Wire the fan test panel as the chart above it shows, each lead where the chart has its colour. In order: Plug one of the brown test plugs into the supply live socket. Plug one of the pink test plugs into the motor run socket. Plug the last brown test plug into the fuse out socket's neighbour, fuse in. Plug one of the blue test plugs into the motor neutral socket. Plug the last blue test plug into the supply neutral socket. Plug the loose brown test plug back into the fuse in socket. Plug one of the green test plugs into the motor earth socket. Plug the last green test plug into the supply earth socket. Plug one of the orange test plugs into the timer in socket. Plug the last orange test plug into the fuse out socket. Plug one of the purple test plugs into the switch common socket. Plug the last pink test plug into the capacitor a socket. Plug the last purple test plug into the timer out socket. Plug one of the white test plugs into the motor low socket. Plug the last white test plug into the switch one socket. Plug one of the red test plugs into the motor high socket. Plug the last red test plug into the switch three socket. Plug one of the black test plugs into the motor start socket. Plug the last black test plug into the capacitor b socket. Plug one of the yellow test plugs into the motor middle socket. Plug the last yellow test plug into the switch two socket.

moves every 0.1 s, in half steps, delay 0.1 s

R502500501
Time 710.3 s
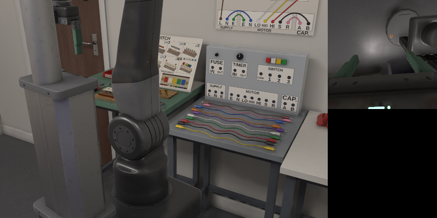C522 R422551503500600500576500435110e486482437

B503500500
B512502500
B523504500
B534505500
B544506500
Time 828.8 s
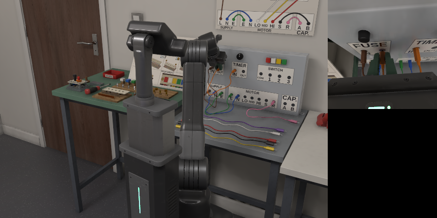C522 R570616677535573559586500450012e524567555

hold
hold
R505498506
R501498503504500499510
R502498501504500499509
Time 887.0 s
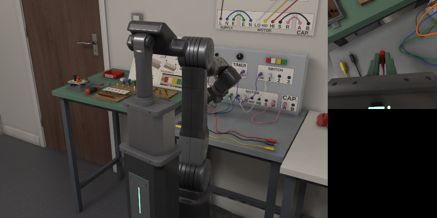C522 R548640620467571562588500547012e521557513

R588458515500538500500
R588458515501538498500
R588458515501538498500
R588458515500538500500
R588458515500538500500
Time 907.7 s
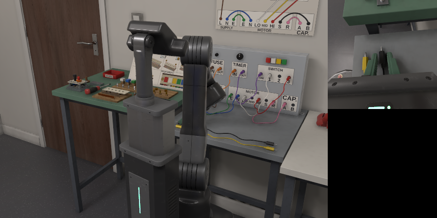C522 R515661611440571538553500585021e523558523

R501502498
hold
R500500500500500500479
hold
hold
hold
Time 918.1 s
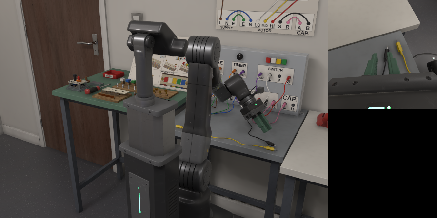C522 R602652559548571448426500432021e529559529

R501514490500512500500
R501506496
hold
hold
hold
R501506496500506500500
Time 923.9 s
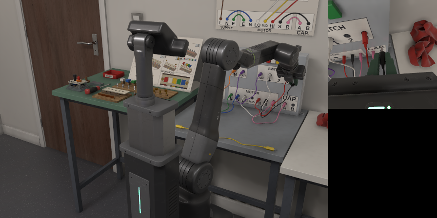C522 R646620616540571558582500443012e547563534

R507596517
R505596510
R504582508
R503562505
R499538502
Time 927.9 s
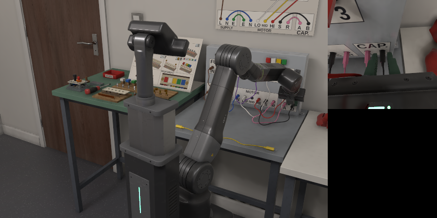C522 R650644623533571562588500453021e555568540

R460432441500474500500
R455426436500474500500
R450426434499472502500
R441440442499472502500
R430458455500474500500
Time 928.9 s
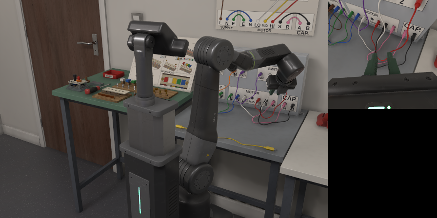C522 R613626601499571571600500501021e531558517

R387528498499472502500
R390528497499472502500
R390526497498472499500
R388526496498474499500
R390528497499474502500
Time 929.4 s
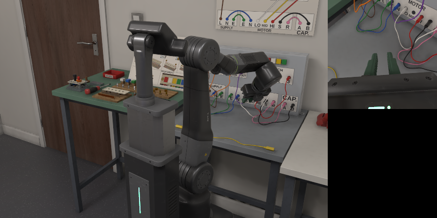C522 R582634600482571568596499527021e520556509

R390528497499472502500
R390528497500472500500
R390526495500474500500
R390526495499474502500
R392526497499472502500
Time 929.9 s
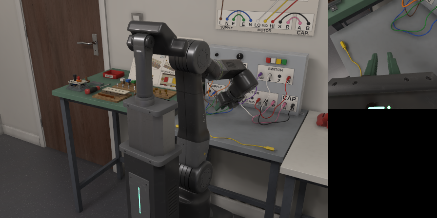C522 R551641598465571561587499550021e514557501

R392528497499472502500
R394528498500474500500
R400528498500474500500
R418532500499476502500
R442532503499480502500
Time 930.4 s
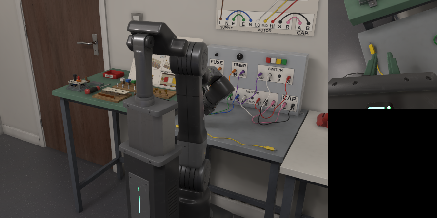C522 R522649597451571550571500570021e515557498

R469524505500486500500
R486514504502492501500
hold
R500502500500498500500
hold
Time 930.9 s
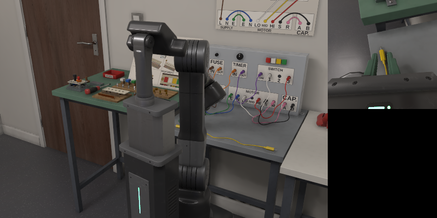C522 R516654598446571546565500576021e517557502

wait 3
R502500501
hold
R502500501
hold
hold
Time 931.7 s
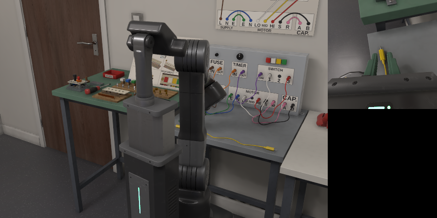C522 R516654598446571545564500577021e517557503

R497506503500494500500
R492514506500488500500
R487526508500484500500
R485530508500482500500
R488524505
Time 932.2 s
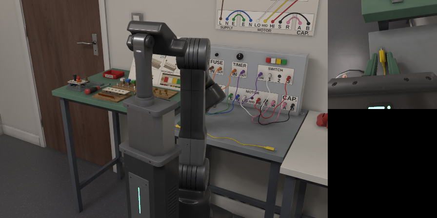C522 R513659600441571539555499584021e519556512

R495516503499496502500
hold
R500502500500500500500
hold
R501500498500500500479
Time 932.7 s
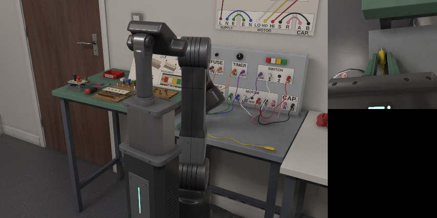C522 R513662600440571538554500584021e520557514

hold
R500498500
hold
hold
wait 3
R501494498500502500500
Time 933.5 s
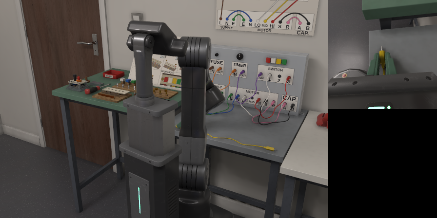C522 R513661600440571538554500584012e520557514

R501484498500506500500
R507468498500516500500
R518454502500524500500
R538450512500530500500
R557452524500534500500
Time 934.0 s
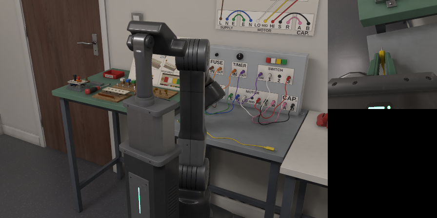C522 R517652601448571547567500574012e517557503

R571458533500536500500
R580460538501538498500
R584462539501538498500
R582462538500538500500
R582462538500538500500
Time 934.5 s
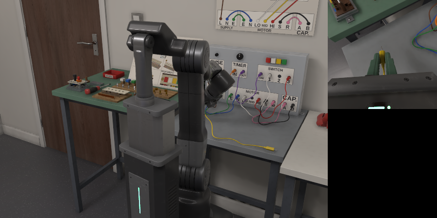C522 R539641612467571562589501546012e516557502

R584460539501538498500
R582460538501538498500
R583462537501538498500
R585462537502538501500
R584460539502538501500
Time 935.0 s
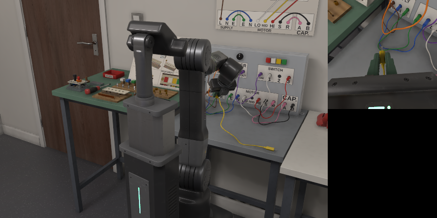C522 R562630622492571570599500511012e518556508

R582462538501538498500
R583460537501538498500
R583462537500538500500
R582464538501538498500
R582466538501538498500
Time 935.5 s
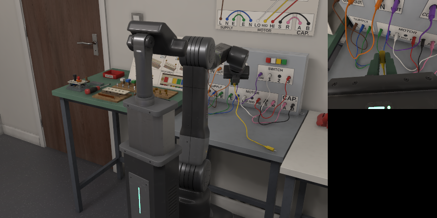C522 R585619633517571568597500475012e523557519

R580474540500538500500
R573496542500534500500
R561522540501530498500
R542556534501520498500
R525584529501510498500
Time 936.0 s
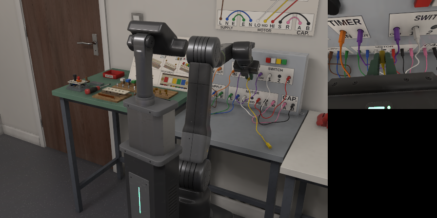C522 R603622644536571560586500449012e531560535

R513598519
R507598511
R505582506
R503564503
R502540501
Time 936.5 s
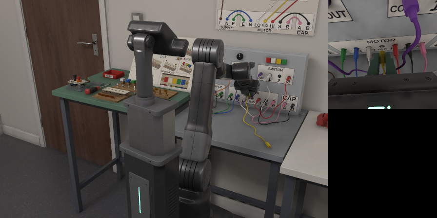C522 R606646648537571560585500447012e536565545

R500520500
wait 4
R499498497
hold
R499496497
hold
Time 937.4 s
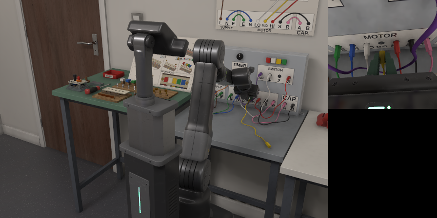C522 R606649648537571560585500447012e536565547

R499498497
hold
R499498497500502500500
R500498500
R503500505
R506500508
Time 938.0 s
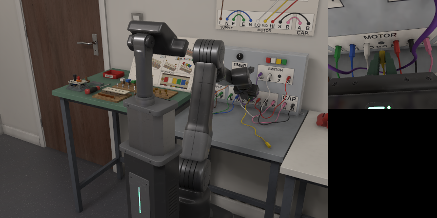C522 R606649648538571559584500446012e536565547

R506498508
R506496508
R507498511
R508498513
R512498516
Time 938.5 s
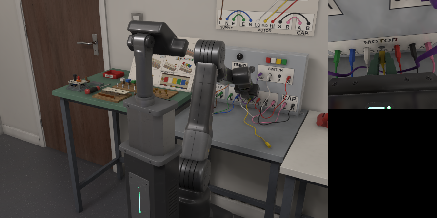C522 R608649651538572559585500447012e538567550

R512498516
R512498516
R510498514
hold
hold
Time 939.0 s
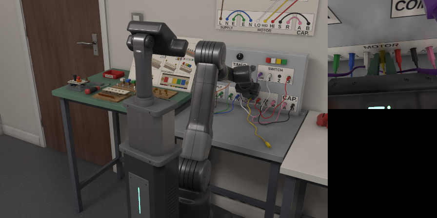C522 R609649653537572558585500447012e538568551

R505498506
R502498501503500497510
R500498500503500499509
hold
hold
hold
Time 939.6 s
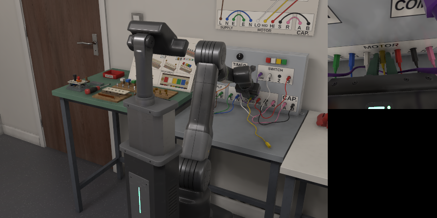C522 R609649653537572559585500447021e538567551

hold
R499496496
R498492493500504500500
R495486488500508500500
R486470477501518498500
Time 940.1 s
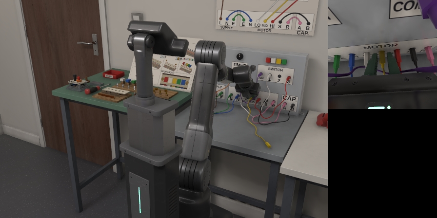C522 R609648652539572558583500444021e537567550

R480454462501528498500
R473442447500534500500
R468434435500536500500
R465428430502538501500
R464428428502538501500
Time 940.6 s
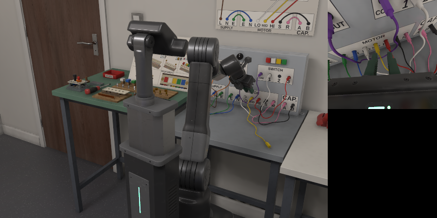C522 R601632637556571543561500421021e528560536

R468440429500538500500
R475456433498538499500
R488482439497540501500
R497504442499540502500
R502520446500538500500
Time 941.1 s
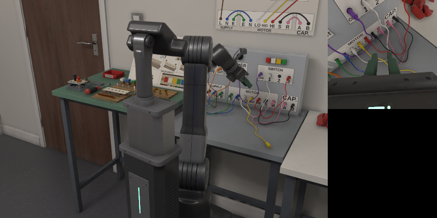C522 R596623620567571520528500404021e523558526

R505524445500538500500
R505524445500538500500
R505522445500538500500
R505522445497538501500
R505524445497540501500
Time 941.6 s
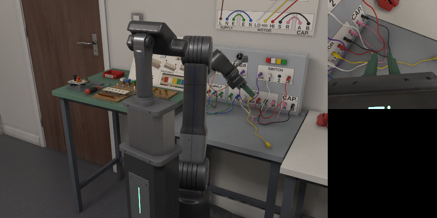C522 R597629605570571495492500400021e524558528

R502522446500540500500
R502522446500538500500
R503522444500538500500
R505522445500538500500
R504522447500538500500
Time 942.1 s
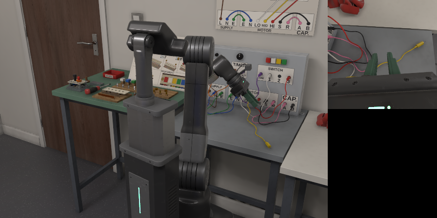C522 R598636590563571470456500410021e526559531

R502524446500538500500
R502522446500538500500
R502522446499538502500
R502522446497538501500
R502522446498538499500
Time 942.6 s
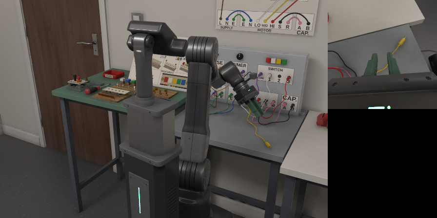C522 R599642575548571448427500432021e529560535

R502522446500538500500
R502522446500538500500
R502522448500538500500
R501524450500538500500
R501526456500534500500
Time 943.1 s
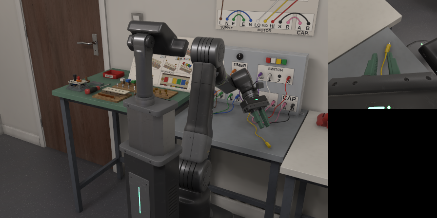C522 R600649560526571435407500463021e535562537

R500528466500530500500
R500522479500522500500
R500514492500512500500
hold
R499500497
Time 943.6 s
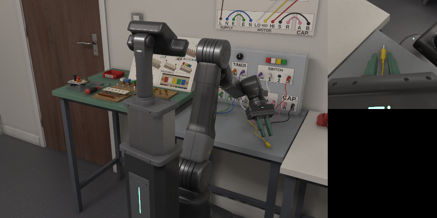C522 R600654556514571431402500479021e539563540

hold
hold
R500506494500506500500
R500514487500512500500
R502524482500516500500
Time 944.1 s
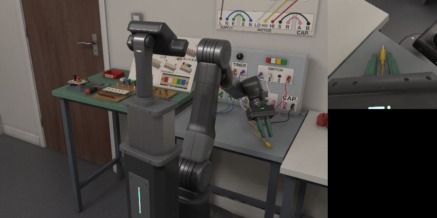C522 R601656554511571430401500484021e540564541

R501528477500518500500
R501524484
R499514491
hold
R499500497
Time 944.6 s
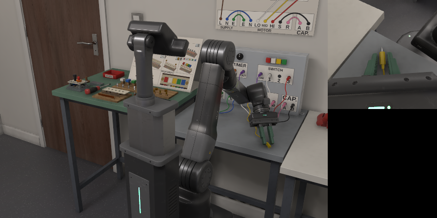C522 R601661551506571430400499492021e543565542

R500500500500502500479
hold
hold
hold
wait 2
R499492497501496498500
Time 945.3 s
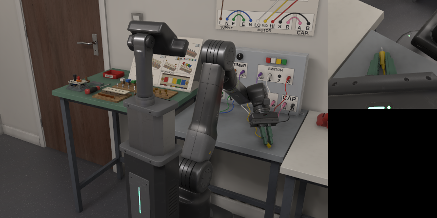C522 R601661551505571430400499492012e544565543

R498484499501492498500
R499468504500482500500
R503456509500474500500
R507456519500468500500
R512460529500464500500
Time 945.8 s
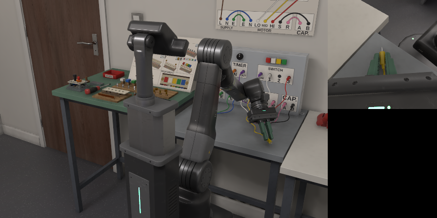C522 R601654553517571432403500477012e537562537

R515466538500462500500
R518472541500462500500
R520474544500462500500
R518474543500462500500
R518474543500462500500
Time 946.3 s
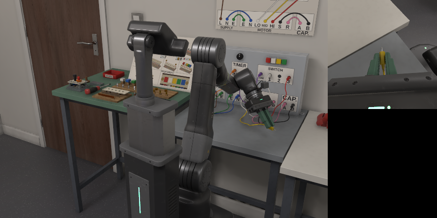C522 R606645564540571442418499443012e533561535

R518474543500462500500
R518474543503462499500
R518474543503462499500
R518472543500462500500
R520472544500462500500
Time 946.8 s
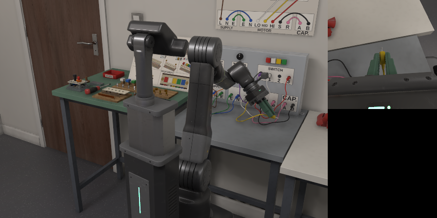C522 R611638577558571460443500418012e530560531

R520474544500462500500
R517474545500462500500
R515474545502462501500
R518472543503462499500
R518472543501462498500
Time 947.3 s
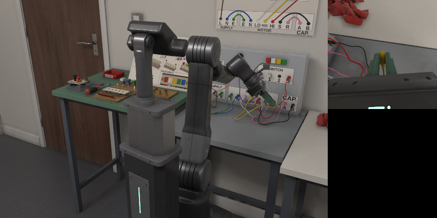C522 R616631589568571483477500403012e528559528

R515474545500462500500
R515474545500462500500
R518472543502462501500
R518474543502462501500
R515474545500462500500
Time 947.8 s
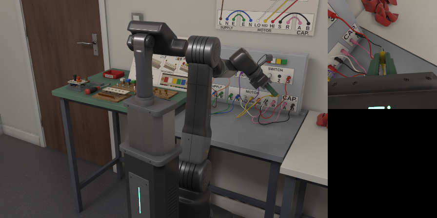C522 R621624602569571509513500401012e528558526

R515474545500462500500
R515472545500462500500
R515472545501462498500
R515474545503462499500
R515474545502462501500
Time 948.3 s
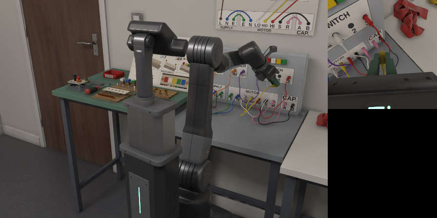C522 R625617615562571534548500412012e531559527

R516474543500462500500
R516480543500462500500
R516488543500462500500
R515502538500466500500
R514514529500470500500
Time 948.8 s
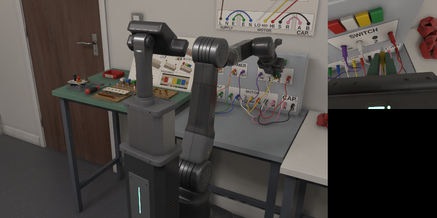C522 R630612628546571553576500435012e537561534

R510514520500478500500
R505508510500488500500
R501502503
hold
hold
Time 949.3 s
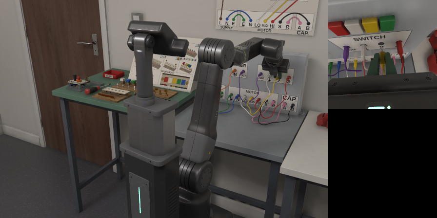C522 R632615632538571559584500446012e541563536

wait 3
R499498502500498500500
R501498504
R504500508
R504498508
R505498510
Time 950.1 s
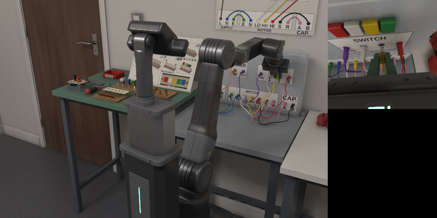C522 R633615633537572559585500447012e542563538

R507498511
R508498513
R512498516
R512498516
R512498516503500497500
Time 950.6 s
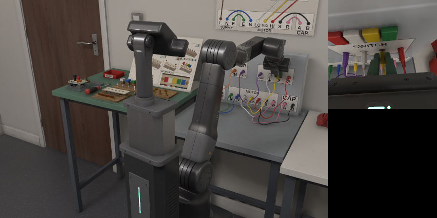C522 R635615636536572558585500447012e544565541

R510498516
R507498511
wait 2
R503498505
R500498500503500497510
R500498500503500499509
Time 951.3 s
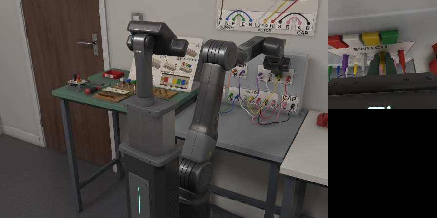C522 R635615637537572559585500447012e544565541

R500498500
hold
R499498497
R497492495
R494484492
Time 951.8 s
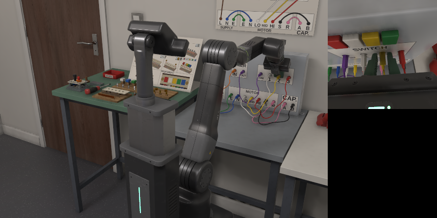C522 R635615637537571559585500447021e544565541

R490472484
R483462476
R473456460
R464460442
R454468427
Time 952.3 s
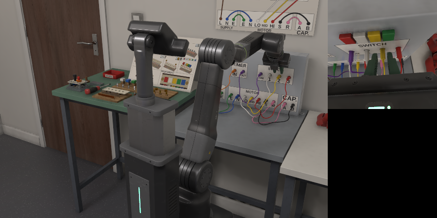C522 R631606630537571559585500447021e538561532

R449474421500500500539
R452480426
R459484437
R473490458
R484494476
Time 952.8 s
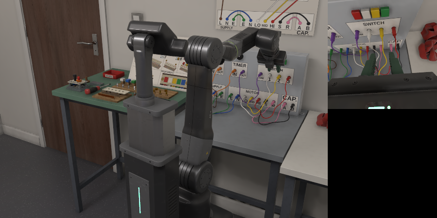C522 R619600611538571560585500447051e525557516

hold
hold
R500500500
hold
hold
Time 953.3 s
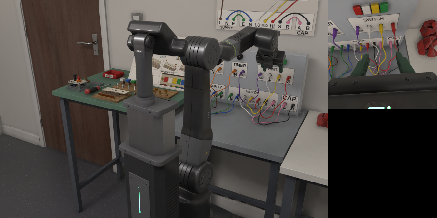C522 R618600609537571559585500447060e524557515

hold
hold
hold
hold
hold
